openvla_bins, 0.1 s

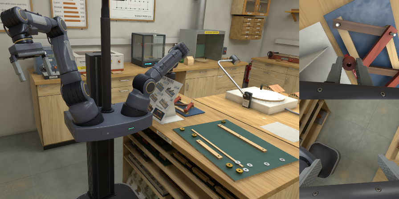R -432 -93 914, 32 94 12, -48 27 -84, 110. L 141 -95 1906, -4 95 32, 100 2 4, 25. Base. Camera 675, 4 -94 -33

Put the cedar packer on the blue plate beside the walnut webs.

128 128 128 128 128 128 255 119 124 144 128 128 128 30 128 128 128
